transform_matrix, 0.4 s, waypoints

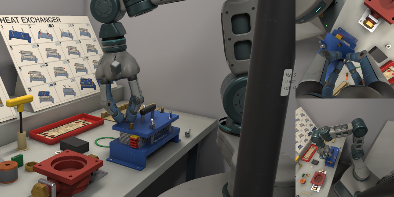R 389 158 107, -8 -15 -99, 92 37 -13, 26, tips 0 -23 159, 18 0 158, 0 21 159, -18 0 157. Base. Camera -356 491 369, 85 -46 -26, -46 -89 5
matrix: -0.380 0.921 -0.082 0.389 0.919 0.366 -0.148 0.158 -0.106 -0.131 -0.986 0.107; gripper: 0.026; thumb: 0.000 -0.023 0.159; index: 0.018 0.000 0.158; middle: 0.000 0.021 0.159; ring: -0.018 0.000 0.157
base: 0.000 0.000 0.000

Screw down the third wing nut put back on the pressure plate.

matrix: -0.549 0.832 -0.078 0.392 0.832 0.534 -0.150 0.153 -0.083 -0.147 -0.986 0.127; gripper: 0.010; thumb: 0.000 -0.015 0.153; index: 0.023 0.000 0.158; middle: 0.000 0.017 0.154; ring: -0.023 0.000 0.157
base: 0.000 0.000 -0.002
